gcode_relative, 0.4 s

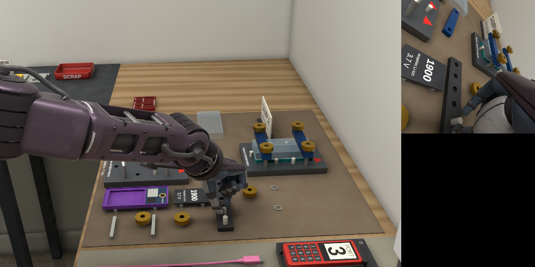R 499 -376 31, 13 -16 -98, 79 62 0, 8, tips 13 25 104, 13 54 106, 6 37 62, -8 34 55, -18 33 50. Base. Camera 190 -968 537, 36 80 -48, 91 -42 -2

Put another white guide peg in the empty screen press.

G91 G1 X-0.2 Y-0.1 Z-3.4 A0.0 B0.0 C0.0 S3.5
M100 (thumb) 0.3 4.3 -0.3
M100 (index) 1.1 -6.3 0.4
